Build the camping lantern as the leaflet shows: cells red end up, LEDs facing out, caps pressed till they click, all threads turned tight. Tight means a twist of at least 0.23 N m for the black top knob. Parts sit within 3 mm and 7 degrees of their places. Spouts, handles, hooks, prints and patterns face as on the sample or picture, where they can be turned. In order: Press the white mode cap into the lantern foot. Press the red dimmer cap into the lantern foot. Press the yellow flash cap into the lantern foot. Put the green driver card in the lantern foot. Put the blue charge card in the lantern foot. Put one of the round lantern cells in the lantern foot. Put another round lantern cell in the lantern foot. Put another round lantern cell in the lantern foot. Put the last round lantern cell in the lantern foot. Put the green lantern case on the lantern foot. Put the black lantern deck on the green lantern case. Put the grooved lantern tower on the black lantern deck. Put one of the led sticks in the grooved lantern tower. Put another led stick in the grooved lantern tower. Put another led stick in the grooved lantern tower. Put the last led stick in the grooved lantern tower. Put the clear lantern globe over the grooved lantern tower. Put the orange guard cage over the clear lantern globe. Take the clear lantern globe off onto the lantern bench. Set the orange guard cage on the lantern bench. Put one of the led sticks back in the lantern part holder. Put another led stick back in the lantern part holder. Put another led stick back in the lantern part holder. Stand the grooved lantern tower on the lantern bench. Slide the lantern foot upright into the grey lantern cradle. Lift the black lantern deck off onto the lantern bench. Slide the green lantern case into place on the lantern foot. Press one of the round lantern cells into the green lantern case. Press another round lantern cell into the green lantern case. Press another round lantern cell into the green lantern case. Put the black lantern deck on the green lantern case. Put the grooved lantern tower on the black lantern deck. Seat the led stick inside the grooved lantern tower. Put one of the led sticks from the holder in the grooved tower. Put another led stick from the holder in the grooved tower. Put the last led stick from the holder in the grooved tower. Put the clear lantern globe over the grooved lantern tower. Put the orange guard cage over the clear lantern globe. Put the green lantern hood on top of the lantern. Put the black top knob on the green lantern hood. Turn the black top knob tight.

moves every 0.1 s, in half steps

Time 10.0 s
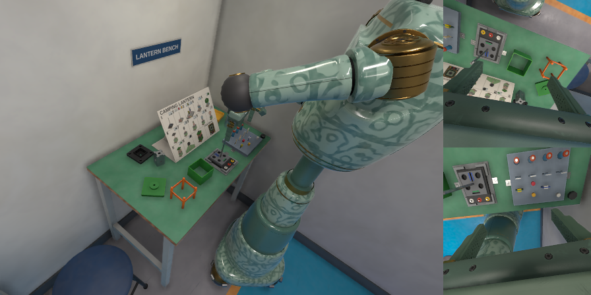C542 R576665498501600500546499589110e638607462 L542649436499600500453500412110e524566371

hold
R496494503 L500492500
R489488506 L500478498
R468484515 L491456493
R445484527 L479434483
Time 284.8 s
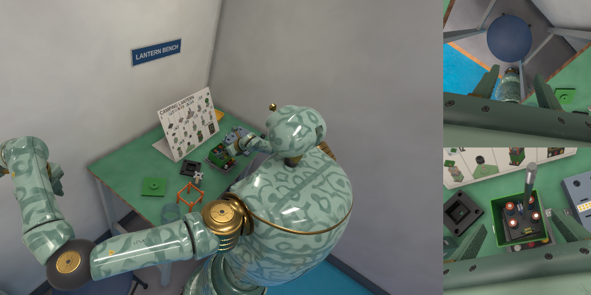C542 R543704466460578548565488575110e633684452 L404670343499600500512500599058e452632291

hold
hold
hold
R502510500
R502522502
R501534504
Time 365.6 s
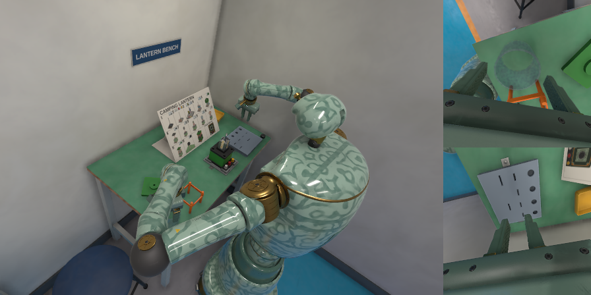C542 R569679510512598518417499556026e635628503 L489710373499600500456499590096e487640302

R550538573478500516500
R545548566480500513500
R536558551485500510500
R524562537489500510500
R513550520
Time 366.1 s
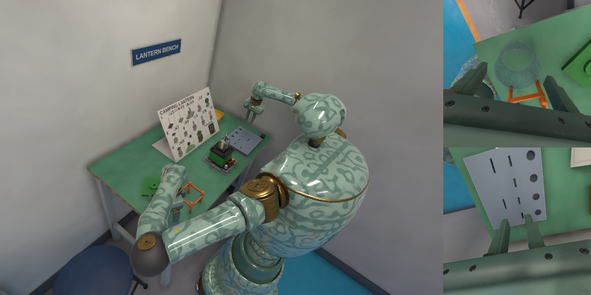C542 R580694527500600501418499557026e649639503 L489710373499600500456499590096e487640302

R505534507
R500516500500500500500
hold
hold
hold
L500506498
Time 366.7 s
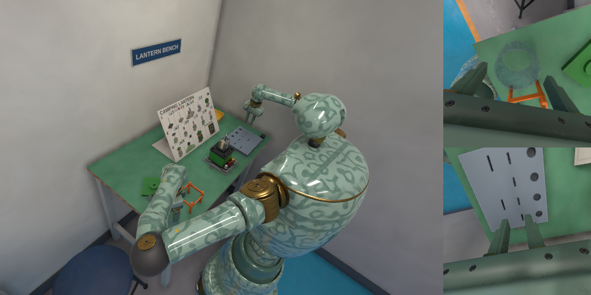C542 R581698528500600501418499557026e649641502 L489710373499600500456499590096e487640302

L500516498
L500528500
L502532500
L502528500
L500520500
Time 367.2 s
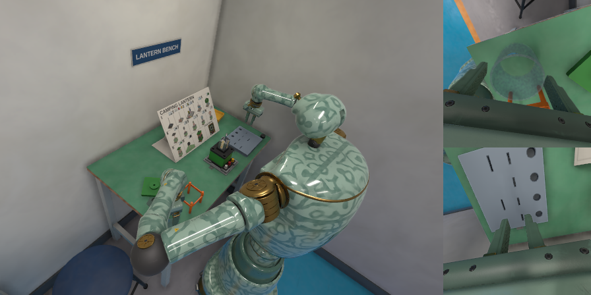C542 R581698528500600501418499557026e649641502 L489717373499600500456500590096e487642303

L500510500
hold
hold
L502500500500500500482
hold
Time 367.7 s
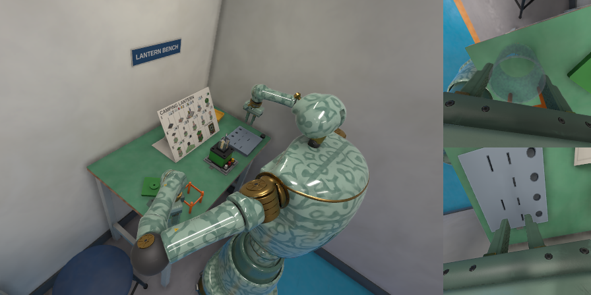C542 R581698528500600501418499557026e649641502 L489718373499600500456499590079e486643303

hold
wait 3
L500486500
L500468500
L503442504
L505418507
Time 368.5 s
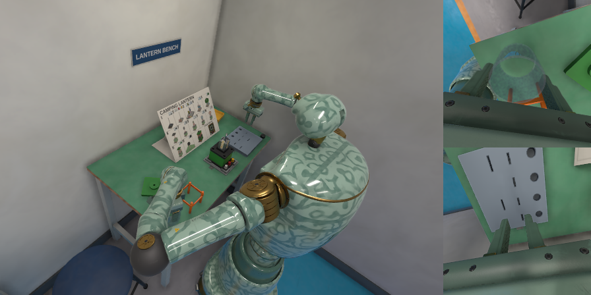C542 R581698528500600501418499557026e649641502 L490711373499600500456499590079e487641302

L509404517
L514400528500498500500
L520404539
L526408551500496498500
L532416562500494498500
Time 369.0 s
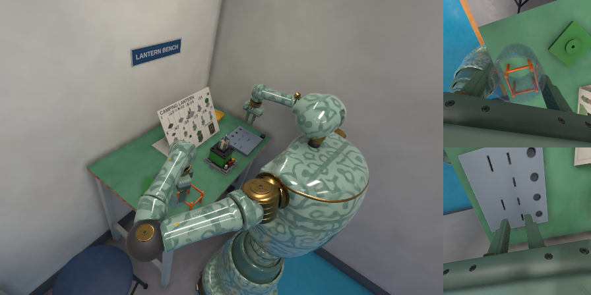C542 R581698528500600501418499557026e649641502 L494685382499600501455499589079e482636310

L537426569500494500500e468470592
L542434576500496500500
L543442580500494500500
L545454584500494500500
L548460588500494500500
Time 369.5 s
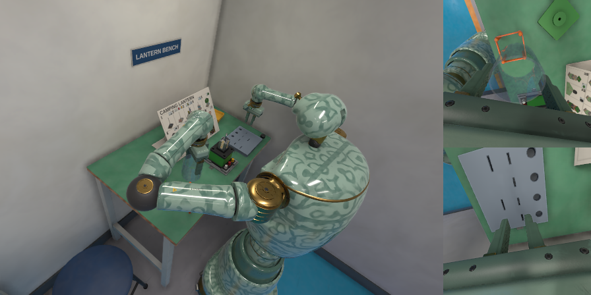C542 R581698528500600501418499557026e649641502 L505668403499600500450499586079e476627338

L548466590500492500500
L549472594502492500500
L551478593502494500500
L551484593502494500500
L551488595502492500500e538488599
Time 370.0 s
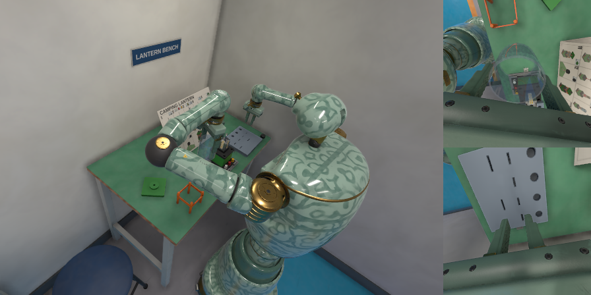C542 R581698528500600501418499557026e649641502 L519662428499600500444500583079e481618367

L549492596502492500500e543496595
L549496596502494500500e551498591
L549500596502494500500e556500585
L551506595502492500500e563504583
L551510593502492498500e569512580
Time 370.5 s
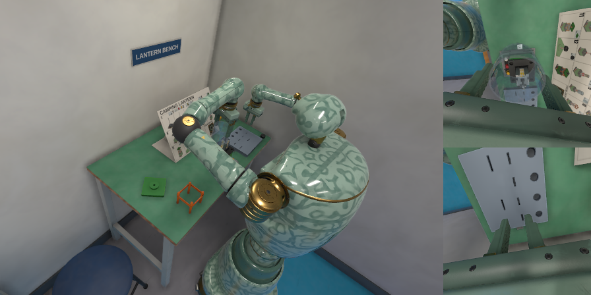C542 R581698528500600501418499557026e649641502 L533661454499600499438500579079e497617392

L546514588504494499500
L540518577504494499500
L526522553
L512530528502498500500
L504540512
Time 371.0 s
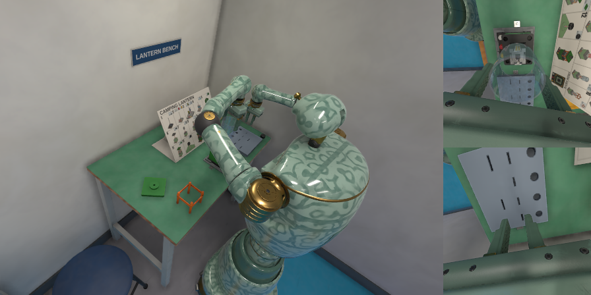C542 R581698528500600501418499557026e649641502 L542666471499600499435500576079e511621406

L501542504
L500532500
L500516498
L500506498
hold
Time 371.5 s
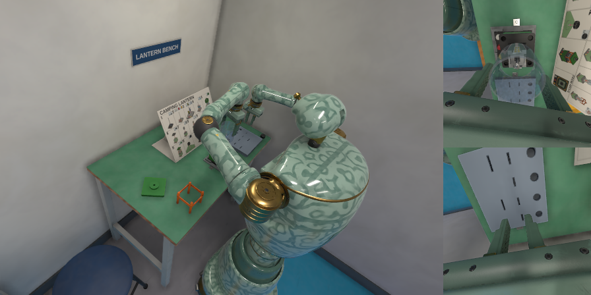C542 R581698528500600501418499557026e649641502 L542674471499600500435500576079e511626406

hold
hold
L500510498
L500524498
L500544498
L502558500
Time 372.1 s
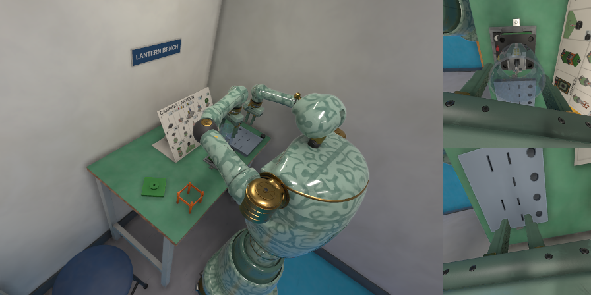C542 R581698528500600501418499557026e649641502 L542679471499600500435499576079e510630406

L502560500502500500500
L502556500
L500542498
L500528498
L500520498
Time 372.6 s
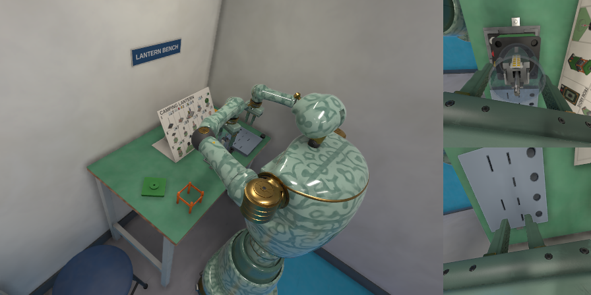C542 R581698528500600501418499557026e649641502 L542692471500600501435499576079e510638405

L502516500
L500510500
hold
hold
hold
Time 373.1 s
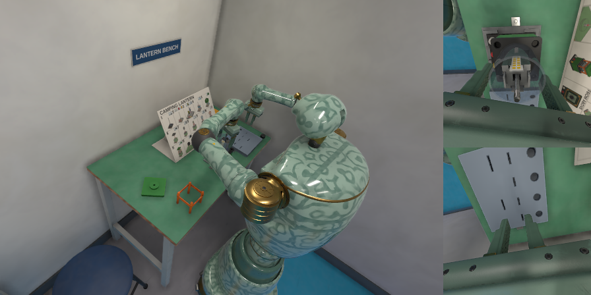C542 R581698528500600501418499557026e649641502 L542694471500600501435499576079e511640405

L500504498500500500515
hold
hold
L502496500
hold
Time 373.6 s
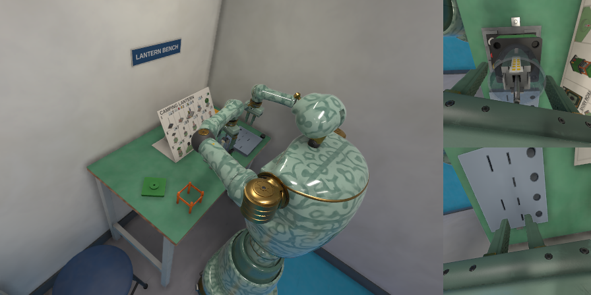C542 R581698528500600501418499557026e649641502 L542695471500600501435499576094e511640405

hold
hold
L500486498
L500470498
L500454500
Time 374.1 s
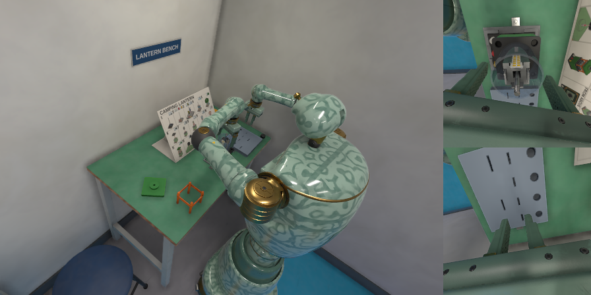C542 R581698528500600501418499557026e649641502 L542692471500600501435499576094e510638405

L499446496
L493454479500498500500
L481470456500496500510
L467482430500494500500
L460488411498492500500
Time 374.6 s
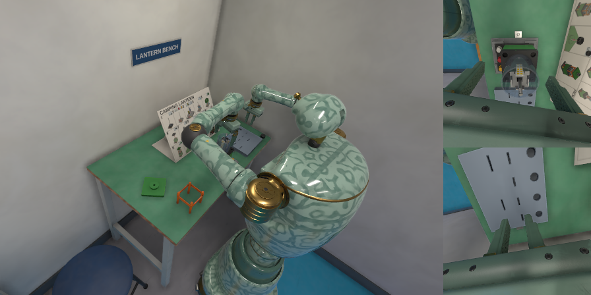C542 R581698528500600501418499557026e649641502 L537681460499600502432498574104e502631399

L456492401498490500500
L454496398498490500500e432496415
L454500396498490498500e440502412
L454504398498490498500e447502409
L454510398498490500500
